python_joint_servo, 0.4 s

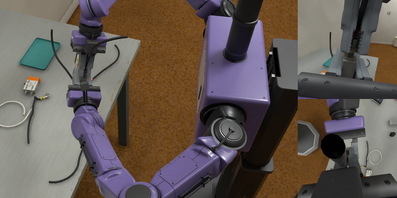R joints 124 25 78 96 -35 -78 -25, 483 34 1153, 12 39 -91, 90 34 27, 11. L joints 102 54 65 117 61 -24 23, 505 3 1109, 31 -95 0, -92 -30 -26, 24. Torso joints 765. Camera 231 833 2049, 4 -63 -78, -99 -11 4
right.servo_j([2.160, 0.442, 1.354, 1.667, -0.612, -1.367, -0.428])
right.gripper.move(0.011)
left.servo_j([1.775, 0.950, 1.132, 2.035, 1.069, -0.413, 0.403])
left.gripper.move(0.024)
torso.move(0.765)

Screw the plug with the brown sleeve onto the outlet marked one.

right.servo_j([2.477, 0.403, 1.085, 1.886, -0.866, -0.967, 0.561])
right.gripper.move(0.000)
left.servo_j([1.776, 0.954, 1.136, 2.041, 1.073, -0.405, 0.400])
left.gripper.move(0.000)
torso.move(0.764)
